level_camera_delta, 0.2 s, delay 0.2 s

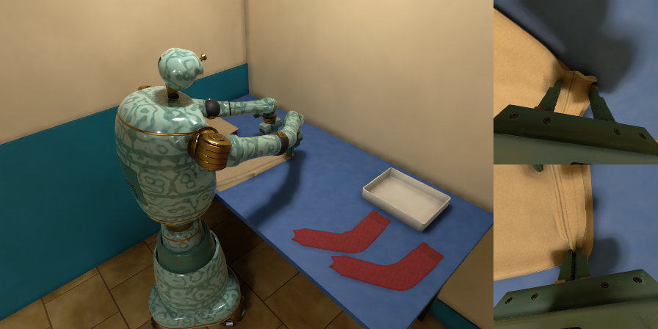R 180 960 1345, -5 99 15, 78 -6 62, 5. L 98 960 1465, 8 100 0, 78 -6 62, 52. Base. Camera 1778, -2 61 80, 100 4 0

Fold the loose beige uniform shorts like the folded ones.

R501503499500500500495 L503502503500500500499 B500500500
